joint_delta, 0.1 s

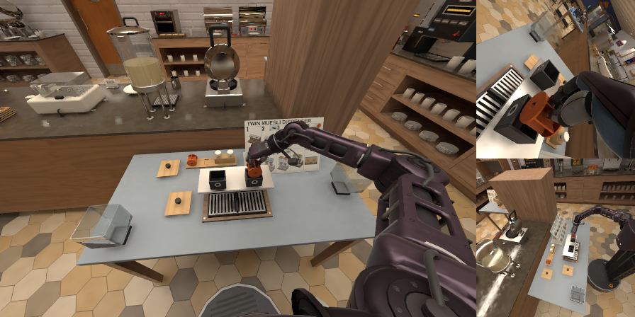R joints 68 61 -74 99 -78 52 128, 508 -184 260, 20 3 -98, 23 97 8, 0, tips 11 34 104, 19 44 105, 5 45 105, -9 36 47, -18 36 43. Torso joints 730. Base. Head -14 46. Camera 129 -23 713, 68 -17 -72, -25 -97 0

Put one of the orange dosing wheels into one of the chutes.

R494500498498498494496500t502513495i499492497m500494497r500500500l500500500 B500500500 E501500
